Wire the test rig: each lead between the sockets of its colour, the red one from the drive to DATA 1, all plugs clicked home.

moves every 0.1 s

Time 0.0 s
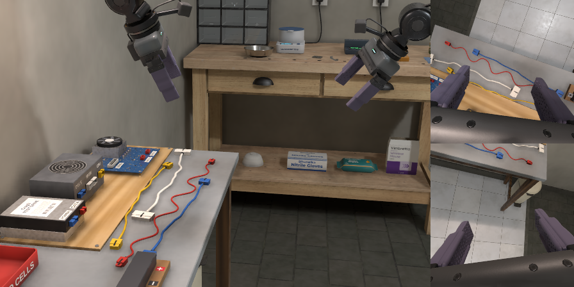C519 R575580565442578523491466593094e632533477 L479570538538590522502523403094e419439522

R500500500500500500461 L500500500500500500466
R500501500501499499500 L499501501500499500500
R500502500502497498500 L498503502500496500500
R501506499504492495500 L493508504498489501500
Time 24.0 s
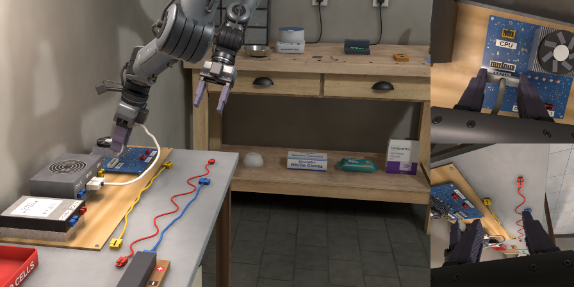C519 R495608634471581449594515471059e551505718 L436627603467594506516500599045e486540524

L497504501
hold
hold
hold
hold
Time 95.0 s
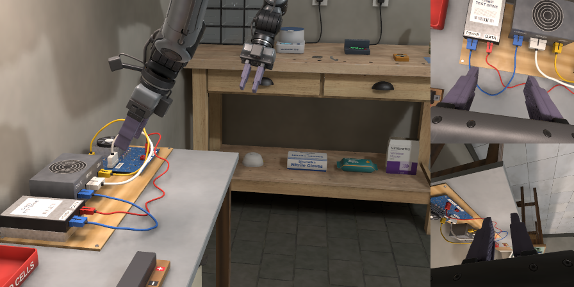C519 R524598649471581449594516470027e564482727 L455596526454589507517500599069e499495450

done
